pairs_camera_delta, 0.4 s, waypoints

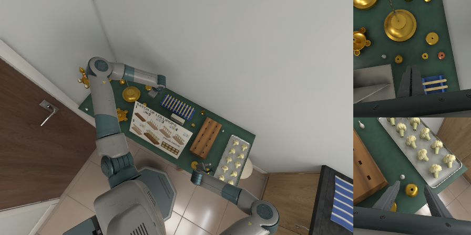R 220 369 1119, 40 16 90, 31 90 -30, 68. L -181 -163 1206, -31 19 93, 51 -80 33, 2. Base. Camera 1227, 9 -34 -94

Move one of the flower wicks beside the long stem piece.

R: position x=+0 y=+0 z=+0 | L: position x=-1 y=+26 z=+67 rotation rx=-0.4 ry=+2.7 rz=+5.5 grip=-2 | base forward=+0 left=+0 turn_left=-0.1
